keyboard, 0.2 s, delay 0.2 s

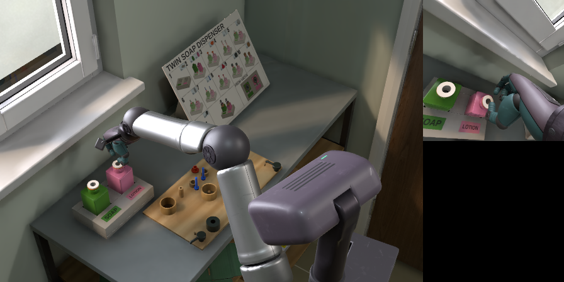R -279 1209 1267, 0 100 0, -64 0 77, 9, tips 18 30 106, 18 65 107, 6 43 74, -10 40 66, -22 39 60. Base. Camera 1354, -1 67 74, 100 1 0

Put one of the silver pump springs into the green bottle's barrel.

> z39 thumb 0 -25 14 index 1 27 13 middle -2 25 40
